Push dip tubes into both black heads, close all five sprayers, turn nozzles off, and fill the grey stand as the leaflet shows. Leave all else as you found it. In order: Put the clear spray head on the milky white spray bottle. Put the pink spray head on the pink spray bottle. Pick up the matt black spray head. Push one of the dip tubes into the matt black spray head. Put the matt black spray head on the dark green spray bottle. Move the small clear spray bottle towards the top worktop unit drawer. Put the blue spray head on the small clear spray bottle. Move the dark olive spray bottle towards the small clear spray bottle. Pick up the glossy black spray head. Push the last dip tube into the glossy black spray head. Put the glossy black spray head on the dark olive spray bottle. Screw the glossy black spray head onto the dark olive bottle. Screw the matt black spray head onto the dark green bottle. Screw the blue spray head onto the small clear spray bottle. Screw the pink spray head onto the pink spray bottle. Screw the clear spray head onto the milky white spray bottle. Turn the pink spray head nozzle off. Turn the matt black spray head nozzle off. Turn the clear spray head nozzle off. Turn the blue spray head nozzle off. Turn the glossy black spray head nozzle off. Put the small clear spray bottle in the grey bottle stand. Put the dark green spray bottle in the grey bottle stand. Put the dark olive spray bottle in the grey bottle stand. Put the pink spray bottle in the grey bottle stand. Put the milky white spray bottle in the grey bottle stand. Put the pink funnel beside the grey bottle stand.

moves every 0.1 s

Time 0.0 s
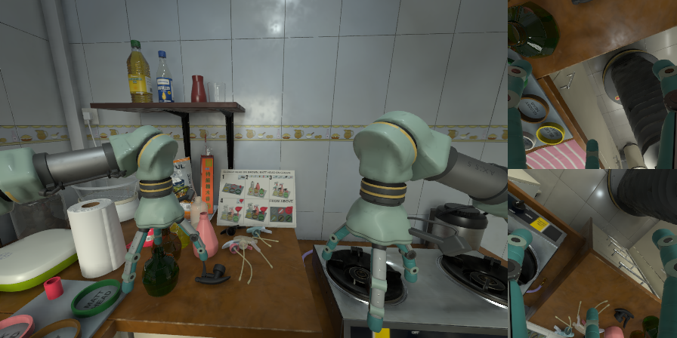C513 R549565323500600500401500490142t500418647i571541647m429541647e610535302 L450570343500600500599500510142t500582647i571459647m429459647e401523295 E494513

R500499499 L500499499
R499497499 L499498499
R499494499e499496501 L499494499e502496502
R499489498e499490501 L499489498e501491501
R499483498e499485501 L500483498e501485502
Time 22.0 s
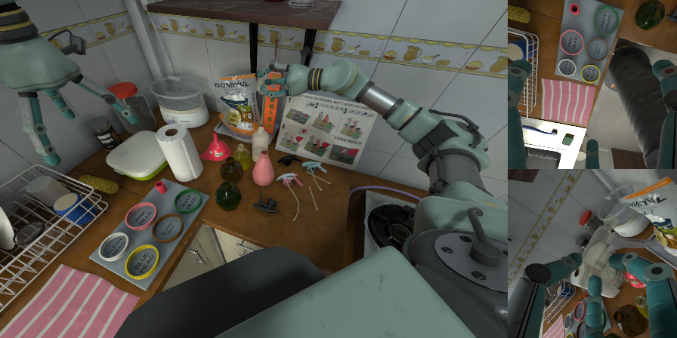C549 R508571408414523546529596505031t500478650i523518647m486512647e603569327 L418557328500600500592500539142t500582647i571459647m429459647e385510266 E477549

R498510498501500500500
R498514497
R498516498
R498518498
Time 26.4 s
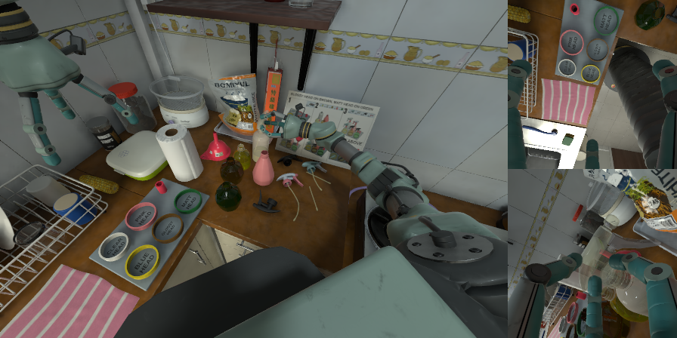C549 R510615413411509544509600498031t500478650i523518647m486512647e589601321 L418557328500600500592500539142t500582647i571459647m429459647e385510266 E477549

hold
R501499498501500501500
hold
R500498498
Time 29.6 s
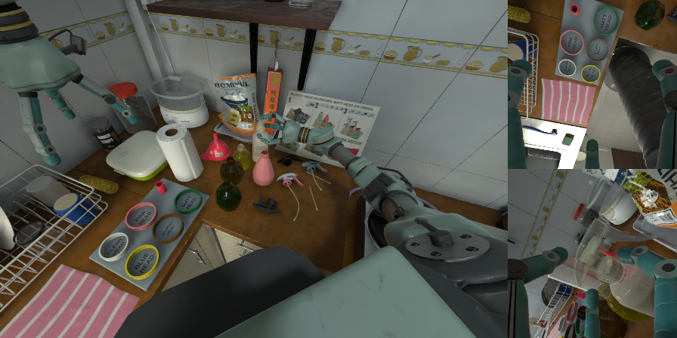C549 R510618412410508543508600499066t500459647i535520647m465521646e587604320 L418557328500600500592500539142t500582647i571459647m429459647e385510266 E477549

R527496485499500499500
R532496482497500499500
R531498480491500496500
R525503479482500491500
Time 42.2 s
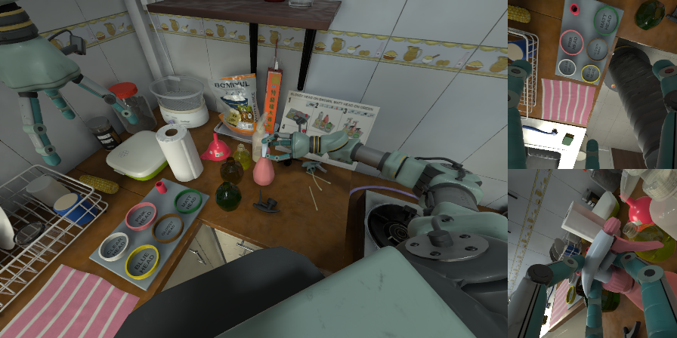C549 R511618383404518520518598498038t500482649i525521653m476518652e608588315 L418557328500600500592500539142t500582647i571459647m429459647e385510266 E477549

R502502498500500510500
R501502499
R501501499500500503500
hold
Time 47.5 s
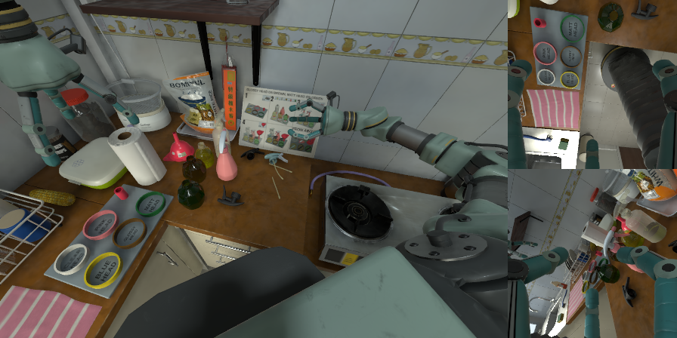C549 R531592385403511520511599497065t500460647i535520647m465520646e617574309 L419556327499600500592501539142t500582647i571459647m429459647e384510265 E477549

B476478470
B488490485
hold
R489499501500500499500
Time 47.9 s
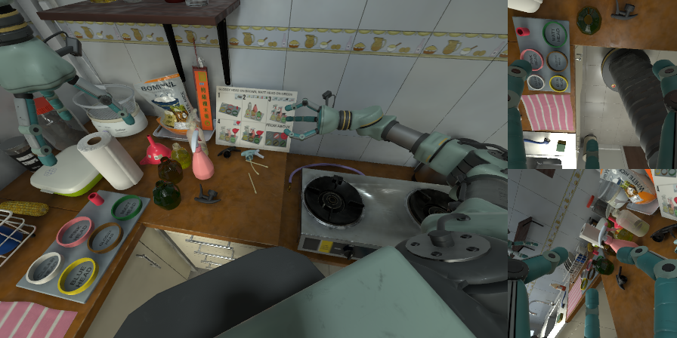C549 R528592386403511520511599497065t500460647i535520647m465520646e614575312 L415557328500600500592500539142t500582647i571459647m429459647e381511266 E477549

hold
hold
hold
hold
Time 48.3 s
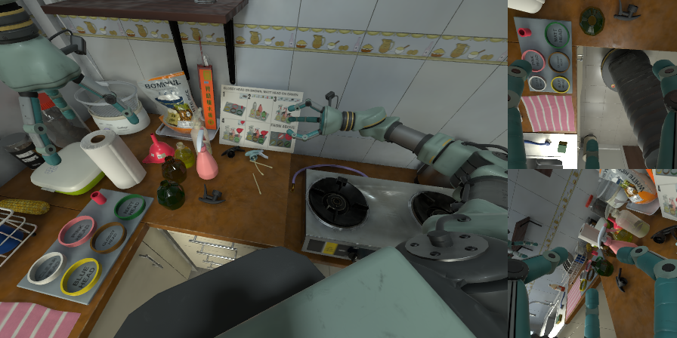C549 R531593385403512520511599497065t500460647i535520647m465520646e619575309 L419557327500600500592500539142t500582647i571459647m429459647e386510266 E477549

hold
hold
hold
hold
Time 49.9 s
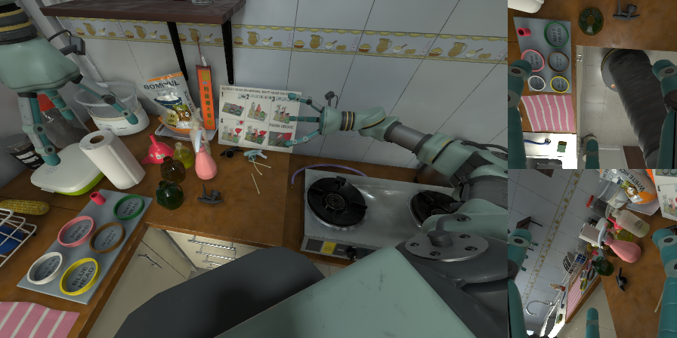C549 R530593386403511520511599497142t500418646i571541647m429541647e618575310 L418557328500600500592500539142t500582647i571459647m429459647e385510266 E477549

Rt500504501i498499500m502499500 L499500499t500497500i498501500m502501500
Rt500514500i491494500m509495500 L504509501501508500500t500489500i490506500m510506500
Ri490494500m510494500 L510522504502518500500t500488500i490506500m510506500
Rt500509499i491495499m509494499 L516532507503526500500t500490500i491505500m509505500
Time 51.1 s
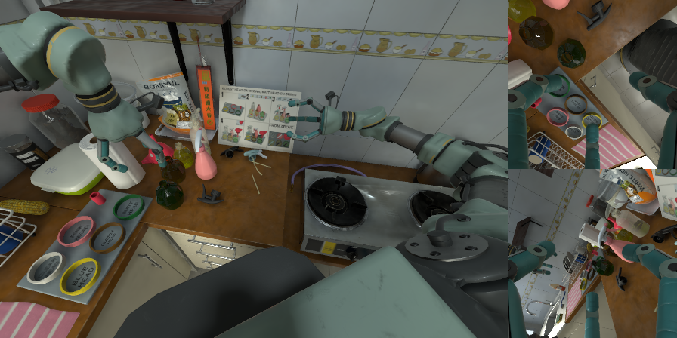C549 R531593386403511520511599497080t500446647i539522646m462522645e618575310 L432586336501600507593502463082t500555647i540477647m460477647e386526276 E477549

Rt500509500i494497494m506497494 L518538509504530501500t500492500i496502500m504502500
Rt500511496i496498494m504498494 L518538509504530502500t500491500
R500498498t500512491i497498495m502499496 L518537508504530502500t500496499i492504498m508505498
Rt500510491i498499498m502499498 L518537508504530503500t500499500i499501500m501501500
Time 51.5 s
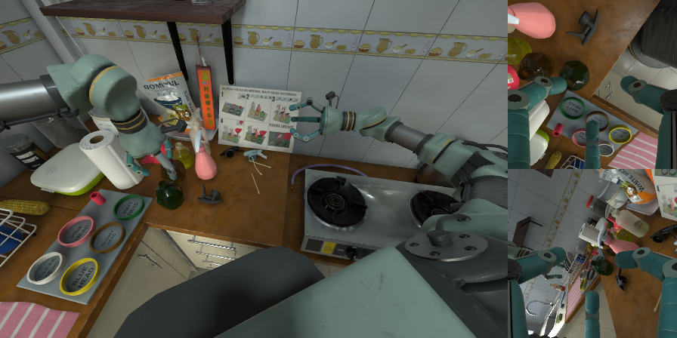C549 R531593386403511520511599497061t500457644i532518638m469518637e618575310 L437597339502599510577505437071t500545647i537479647m463479647e389533281 E477549

R500498498t500505500i493496496m506496497 L517537508504530503500t500497500
R500498498t500499501i499500499m500500499 L518537508504530503500
R501498498t500502497i501500500 L518537509504529503500
Rt500504497i497498499m503498499 L518537509504529503500
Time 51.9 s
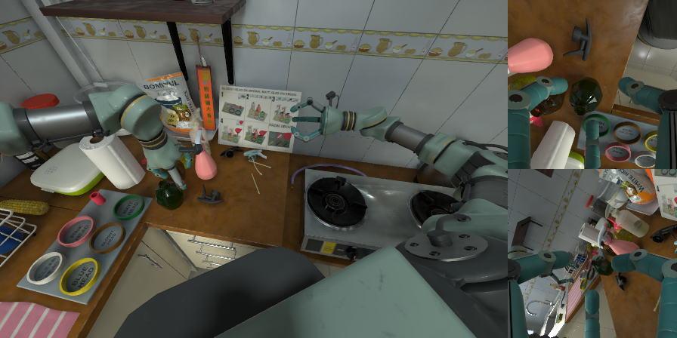C549 R531593385403511520511599497052t500464639i528516635m471516635e618575310 L444612343503599514547511412067t500542647i536480647m464480647e392540286 E477549

Rt500499499i501501500m499501501 L518538509504529504500
R500498498t500499498 L518538508504530504500
Ri503502501 L518537508505530504500
R500498498t500501498 L518537508505530504500
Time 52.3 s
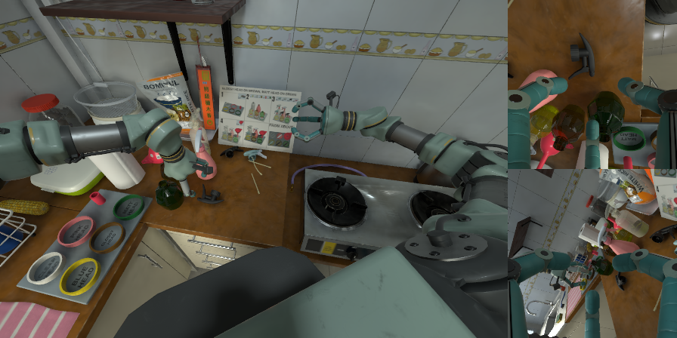C549 R532593385403511520511599497052t500465637i529517635m471517635e618574310 L450624346503599516518515403067t500542647i536480647m464479647e398547290 E477549

L518537508505530505500
R500498498 L517537509505529505500e521527512
L518536508504529505500e520527510
L513527506503521504500
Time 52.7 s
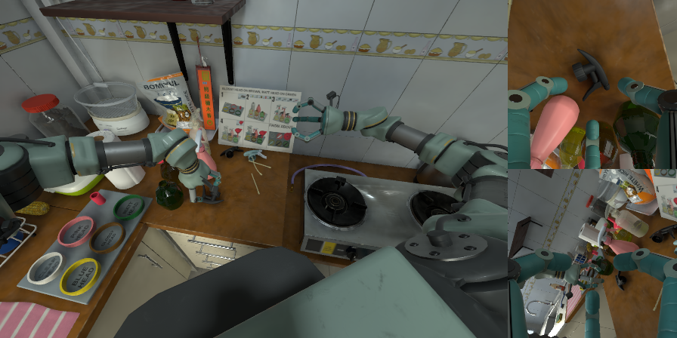C549 R532593386403511520511599497053t500466635i530517636m470517636e618574309 L457638350505598520478521405067t500542647i536480647m464479647e404556294 E477549

R500499498 L507515502502512502500
hold
hold
hold
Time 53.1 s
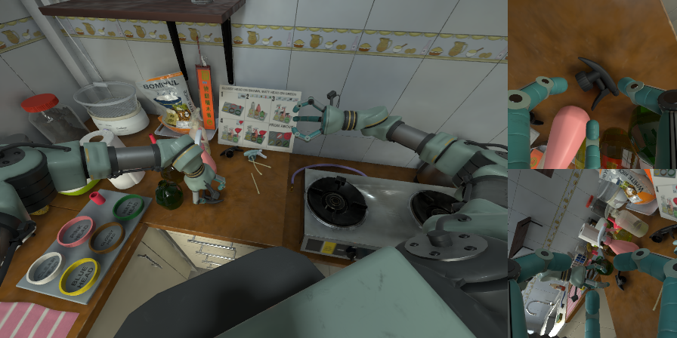C549 R532592385403511520511599497053t500466635i530517636m470517636e618574309 L458642351505598521468522408067t500542647i536480647m464479647e406558295 E477549

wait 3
L499498498
hold
hold
L499498498
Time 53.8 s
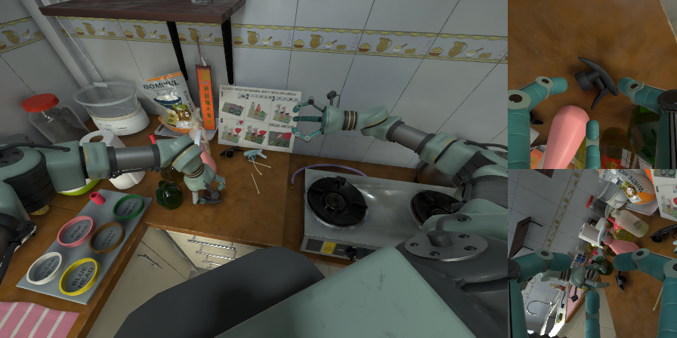C549 R532592386403511520511599497053t500466635i530517636m470517636e618574309 L458642351505598522468522408067t500542647i536480647m464479647e405558295 E477549

hold
hold
L500515503
L500531508500500501500
L501543510
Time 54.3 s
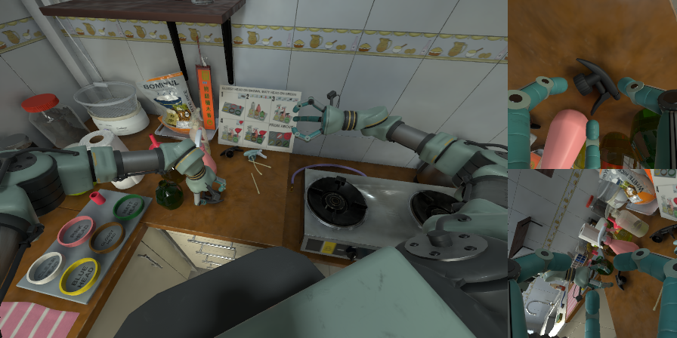C549 R532592386403511520511599497053t500466635i530517636m470517636e618574310 L458648353505598521468522408067t500542647i536480647m464479647e407561295 E477549

L501542509
L501536507
L501528505
R499498497 L500517502
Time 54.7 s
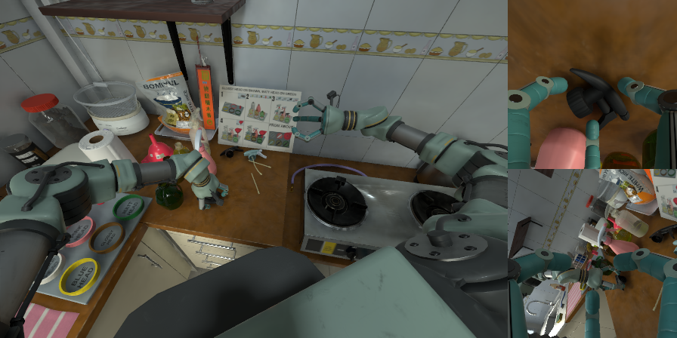C549 R532592385403511520511599497053t500466635i530517636m470517636e618574309 L459659355504598521468521408067t500542647i536480647m464479647e412570296 E477549

hold
hold
L500499499
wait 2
Li495503501m505503501
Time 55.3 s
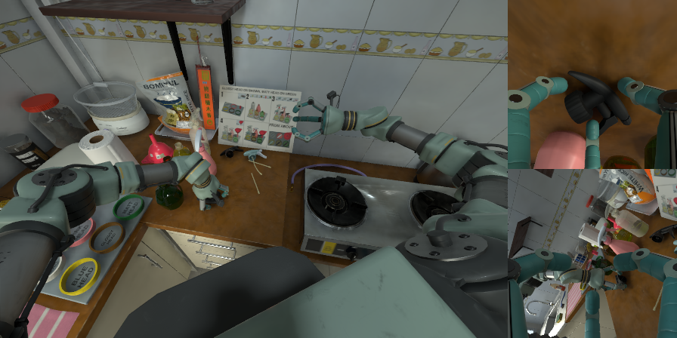C549 R532592385403511520511599497053t500466635i530517636m470517636e618574309 L459661356504598521468521408067t500542647i536480647m464480647e413572296 E477549

Lt500492500i496502502m504502502
Lt500494502i496502502m504502502
Lt500495502i496502502m504502502
Li496502501m504502501
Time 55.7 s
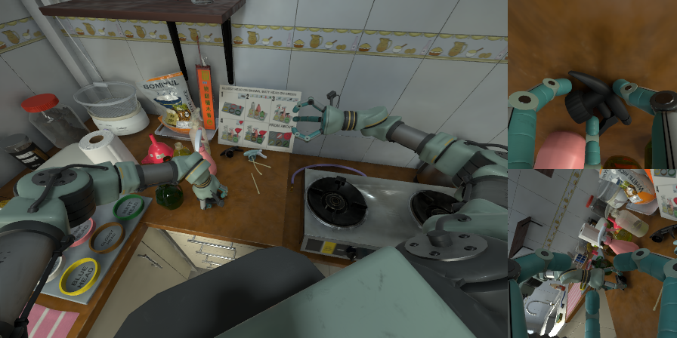C549 R532592385403511520511599497053t500466635i530517636m470517636e618574309 L459661356504598521468521408056t500536648i532482649m468482649e413572296 E477549

Li496502501m504502501
Li496502501m504502501
Li495503501m505503501
Li494503500m505503500
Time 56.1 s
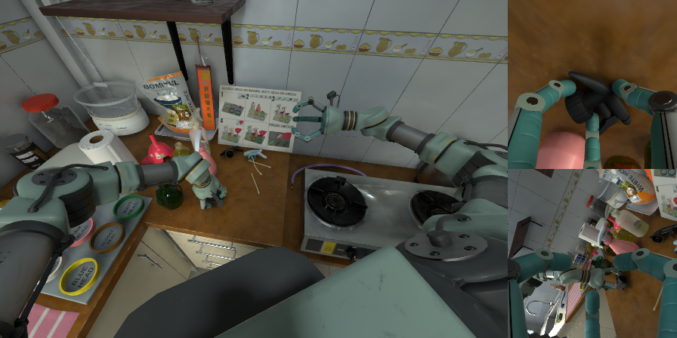C549 R532592385403511520511599497053t500466635i530517636m470517636e618574310 L459661356504598521468521408048t500535649i526485651m474485651e413572296 E477549

Li493504499m506504499
Li493504499m507504499
Li493503499
Lm507502499
Lm506501499
R497502497494501498500t500509497i493496497m507496497 L499495498
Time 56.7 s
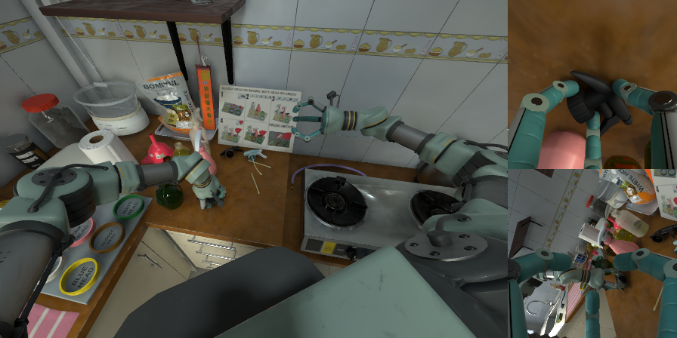C549 R532592385403511520511599497053t500466635i530517636m470517636e618574310 L459661356504598521468521408045t500536649i525487651m475487651e413572296 E477549

R493509496483503495500t500512497i490494497m510494497 L499487498
R489516494474505491500 L499479498
R487519493469506490500i494497499m506497499 L499473498
R486520493467508489500t500502500i495497499m505497499 L497472497500498500500
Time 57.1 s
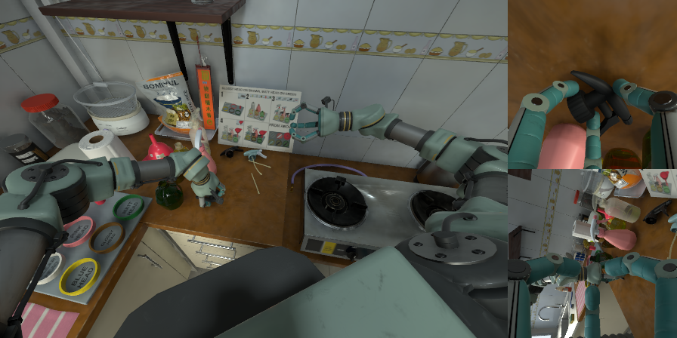C549 R529597384405524520518594473030t500477632i520512633m480512633e618571310 L459656356504598522468522408045t500536649i525487651m475487651e412568296 E477549

R486521493467510489500t500504500i498499499m502499499 L496472497500497499500
R486521494467512488500t500507498i495497497m505497497 L492471495500495499500
R485521493468514488500t500499500i499499500m501499500 L485470492500492498500
R485521494468515488500t500501499i494497498m506497498 L478468489499489497500
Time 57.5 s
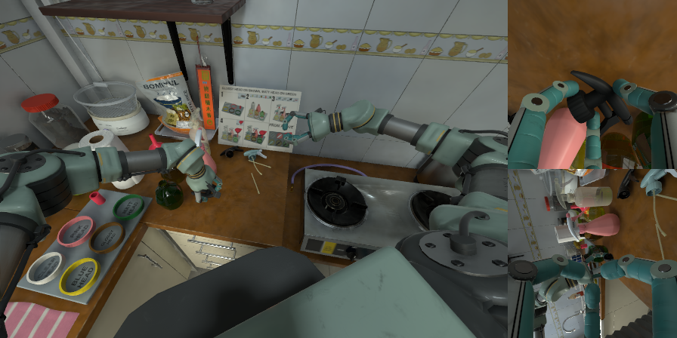C549 R525605383411541518523577441021t500482632i516510631m484509631e616568314 L457648355504598522472522407045t500536649i525487651m475487651e408561296 E477549

R485521493469516488500t500498501i501501501m499501501 L473468486499486497500
R485520494470518488500t500503499i498499499m502499499 L471467485499485496500
R485521493471519488500t500500501i502501502m498501502 L471468485499484496500
R485521494472521487500 L470468485499483496500e472487482
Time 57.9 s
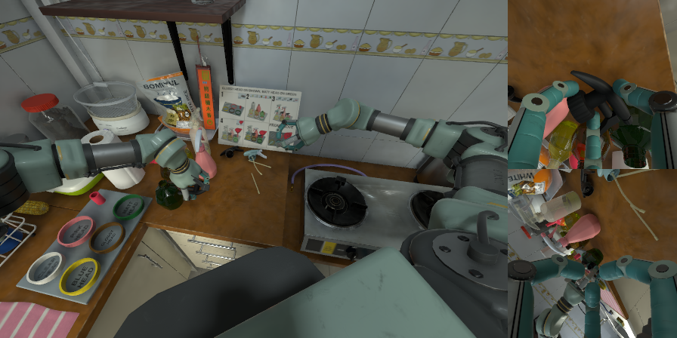C549 R520614381422561516516544412019t500482632i515509631m485509631e612566319 L447636350505598522490522403045t500536649i525487651m475487651e398554290 E477549

R485521493473522487500 L470469485499483497500e473487482
R485521494474523487500e484497515 L470469485499483497500e474486480
R485521494475524487500m499500500e474498523 L469470485499483496500e475484480
R485522494477525486500 L470470485499483496500e476484478
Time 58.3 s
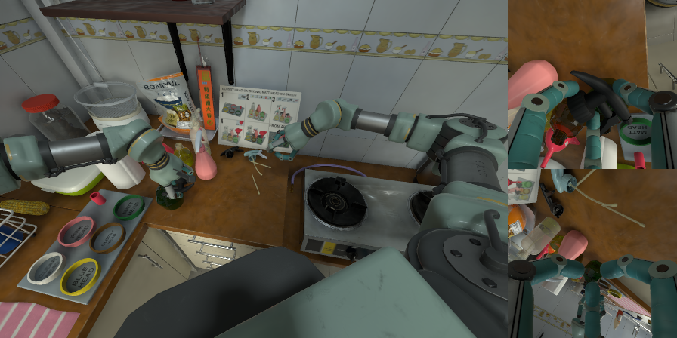C549 R516622379434574514499517402021t500481633i516510633m484509633e606566325 L439628347504598522508521403045t500536649i525487651m475487651e388550283 E477549

R484521495478526486500 L469469485499483496500e477486478
R484521494480528486500 L470469485499484497500e479485478
R484521494481529486500 L469468484499484497500
R485523493482529485500 L470469484499483496500
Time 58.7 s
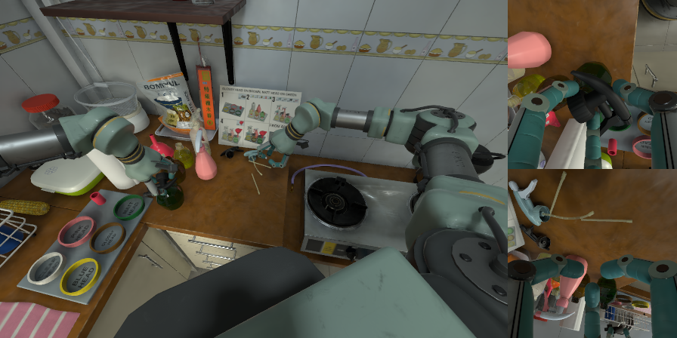C549 R512630378451586510470494405022t500481633i516510633m484509633e596565332 L429618342504598522528520406045t500536649i525487651m475487651e381544275 E477549

R485522494484529485500 L470470484499483496500
R485521494485530485500 L470469485499483496500
R485522494487531484500 L469469485499483497500
R484522494488531484500 L469469485499483496500
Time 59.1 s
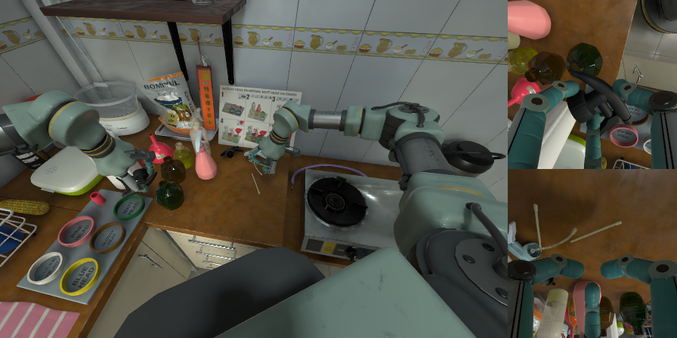C549 R507639376472596506435485426022t500481633i516510633m484509633e584566339 L417607337504598521549517414045t500536649i525487651m475487651e374539267 E477549

R484522494490531484500 L470469485500484496500
R484522494492532484500 L470470484499484496500
R485523494494532483500 L470469485499484497500
R488518494496526486500 L476474487499486497500
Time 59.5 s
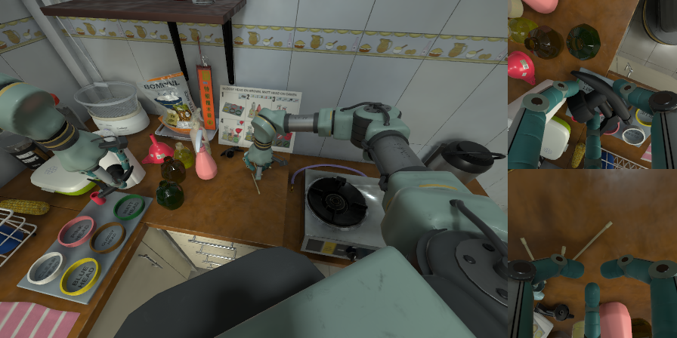C549 R502647374492600502410493456022t500481633i516510633m484509633e569569344 L407597332505598522565513425045t500536649i525487651m475487651e370534258 E477549

R493511496497516491500 L485483492
R497503498499507496500
R500500499
hold
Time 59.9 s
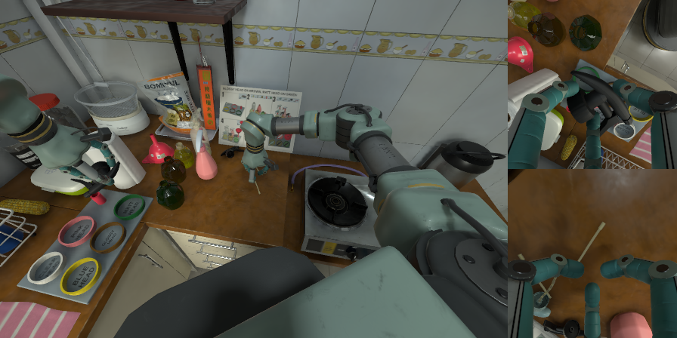C549 R501650374500600500405500469022t500481633i516510633m484509633e562570345 L403593330505597522571512430045t500536649i525487651m475487651e369533254 E477549

hold
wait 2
L501499498
hold
hold
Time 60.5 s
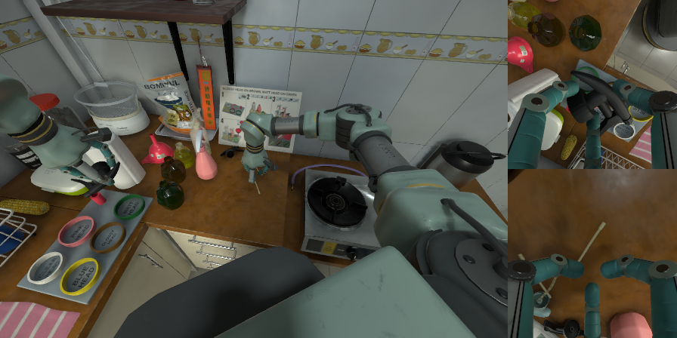C549 R501650374500600500405500469022t500481633i516510633m484509633e562570345 L403593330505598522570512430045t500536649i525487651m475487651e368533254 E477549

L501499499
hold
L501499499
hold
R501501499
R502514501500502500500
R504529502500503500500
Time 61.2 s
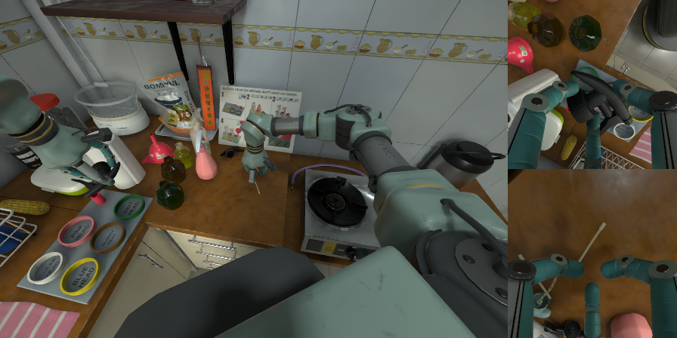C549 R501651374500600500405500469022t500481633i516510633m484509633e562571345 L403593330505598522570512430045t500536649i525487651m475487651e368533254 E477549

R503538502500503500500
R503538501
R501531500
R501524499
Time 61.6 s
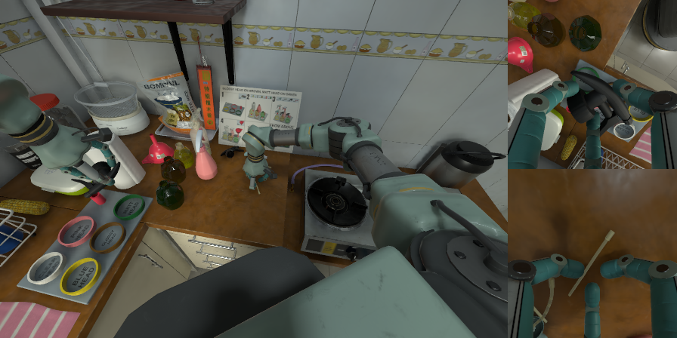C549 R501664375500600499404500472022t500481633i516510633m484509633e559579343 L403593330505598522570512430045t500536649i525487651m475487651e368533254 E477549

R501514499
hold
R500501499
hold
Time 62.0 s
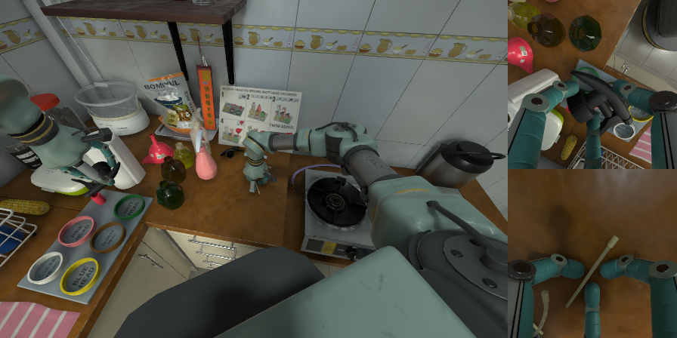C549 R502668375500600500404500472022t500481633i516509633m484509632e558581342 L404593330505598522570512430045t500536649i525487651m475487651e368533255 E477549

Ri501500500
hold
Rt500505500i496498500m504498500
hold
R501500498
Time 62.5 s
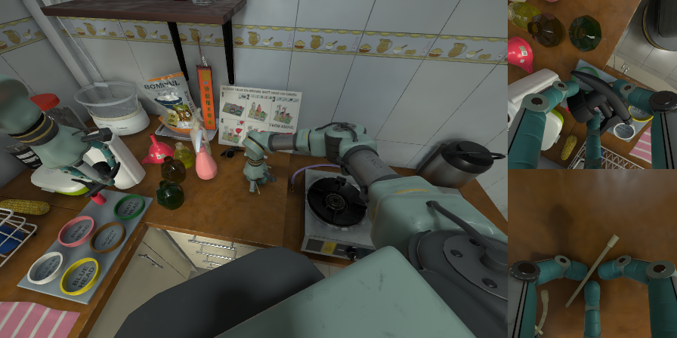C549 R501668375500600500404500472015t500485632i514508632m486508632e558581342 L403593330505598522570512430045t500536649i525487651m475487651e368533255 E477549

Rt500504500i496498500m504498500
Ri496498501m504498501
Rt500504501
Rt500504501i496498501m504498501
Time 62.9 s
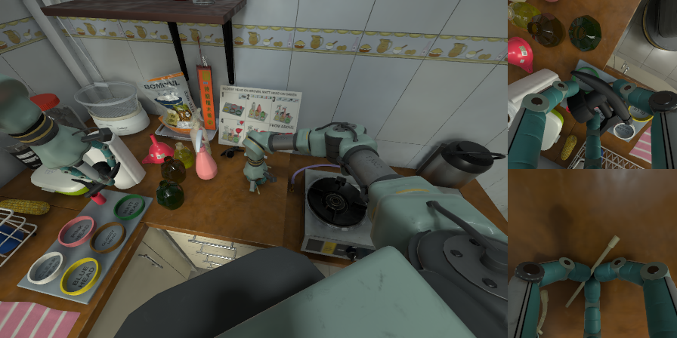C549 R501668375500600500404500472006t500490633i509506633m491506633e558581342 L404593330505598522570512430045t500536649i525487651m475487651e368533255 E477549

Rt500502500i496498500m504498500
Rt500499500i496497500m504497500
Rt500501499
Rt500503498i498498497m503498497
Rt500505497i496497496m504497496
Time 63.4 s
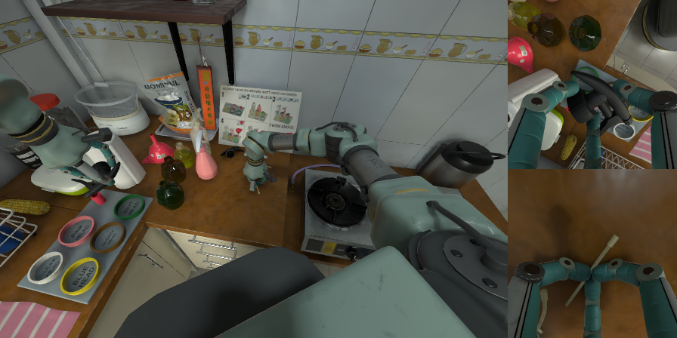C549 R501668375500600500404500472002t500489633i507504633m493504633e558581343 L403593330505598522570512430045t500536649i525487651m475487651e369533255 E477549

hold
hold
E503500
E519500
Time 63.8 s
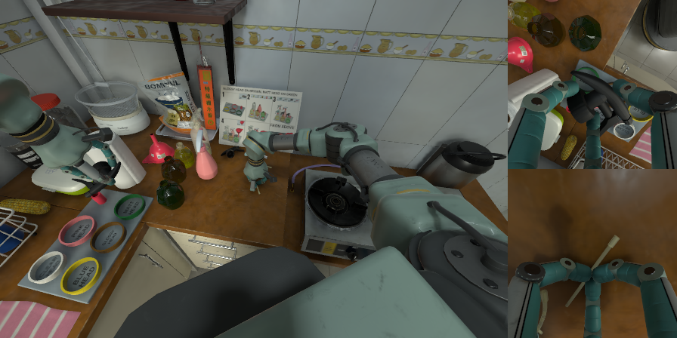C549 R502668375500600500404500473002t500490632i507505632m493505633e559581342 L404593331505598522570512430045t500536649i525487651m475487651e369533256 E477549

E548500
E580500
E602500
E606500
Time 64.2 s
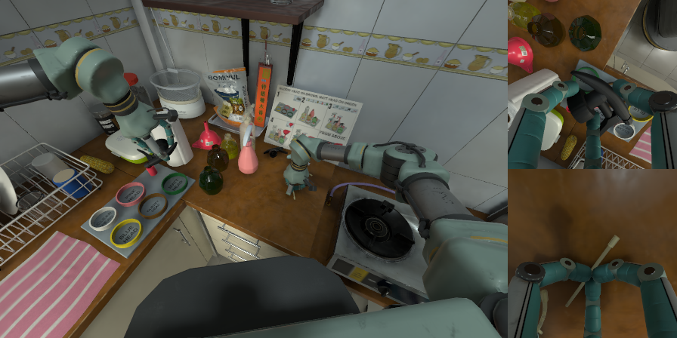C549 R548668366500600500400500505002t500490632i507505632m493505633e591581317 L441593357512598519543512411045t500536649i525487651m475487651e383533297 E496549

E590500
E558500
hold
hold
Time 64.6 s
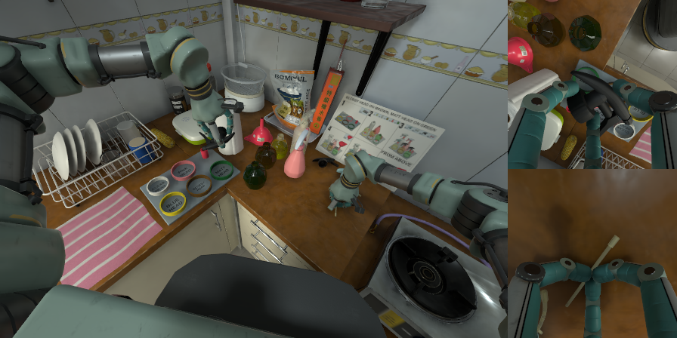C549 R581668350500600500405500530002t500490632i507505632m493505633e610581291 L475593367516598515519512403045t500536649i525487651m475487651e403533324 E511549

hold
hold
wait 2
R501496498
R501491498
